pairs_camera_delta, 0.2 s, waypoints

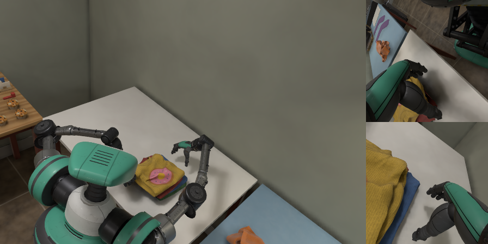R -17 196 1579, -27 79 56, -66 -57 49, 93, tips 15 -7 124, 21 101 125, 4 101 125, -12 102 122, -28 101 104. L -288 246 1357, -11 54 84, -55 -73 40, 94, tips 15 8 124, 21 -101 125, 4 -101 125, -12 -101 122, -28 -101 104. Base. Camera 1197, 18 -77 -61

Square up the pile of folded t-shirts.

R: position x=-2 y=+10 z=+8 rotation rx=-1.0 ry=-0.8 rz=+0.7 grip=+1 thumb thumb_x=+0 thumb_y=+0 thumb_z=-1 index index_x=+0 index_y=+0 index_z=+0 middle middle_x=+1 middle_y=+1 middle_z=+0 ring ring_x=+0 ring_y=-1 ring_z=+0 little little_x=-1 little_y=+0 little_z=+1 | L: position x=+20 y=+21 z=-4 rotation rx=+2.3 ry=+2.0 rz=-1.0 grip=+1 thumb thumb_x=+0 thumb_y=-1 thumb_z=+0 index index_x=+0 index_y=-1 index_z=+0 middle middle_x=-1 middle_y=+0 middle_z=+0 ring ring_x=+0 ring_y=+0 ring_z=+0 little little_x=+0 little_y=+0 little_z=+0 | base forward=+0 left=+0 turn_left=+0.0
